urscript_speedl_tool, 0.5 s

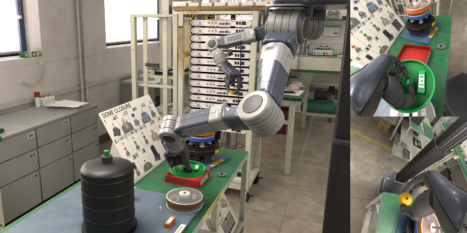R 274 323 1761, 0 100 0, 71 0 -70, 24, tips 15 25 124, 23 64 125, 6 64 125, -10 43 56, -22 42 51. L 47 504 1222, 36 93 10, 27 0 -96, 13, tips 17 -27 107, 17 -65 108, 6 -45 63, -10 -43 56, -22 -42 51. Base. Camera 611, 0 25 97, 100 0 0

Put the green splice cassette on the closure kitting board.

speedl(in_tool([-0.001, 0.000, 0.000, 0.00, 0.00, 0.00]), a=5) # right
rq_move(232) # right
set_thumb([0.000, 0.000, 0.000]) # right
set_index([0.000, 0.000, 0.000]) # right
set_middle([0.000, 0.000, 0.000]) # right
set_ring([0.000, 0.000, 0.000]) # right
set_little([0.000, 0.000, 0.000]) # right
speedl(in_tool([-0.034, 0.052, 0.021, 0.02, 0.00, -0.07]), a=5) # left
rq_move(255) # left
set_thumb([0.000, 0.000, 0.000]) # left
set_index([0.000, 0.000, 0.000]) # left
set_middle([0.000, 0.000, 0.000]) # left
set_ring([0.000, 0.000, 0.000]) # left
set_little([0.000, 0.000, 0.000]) # left
set_base([0.000, 0.000, 0.000])
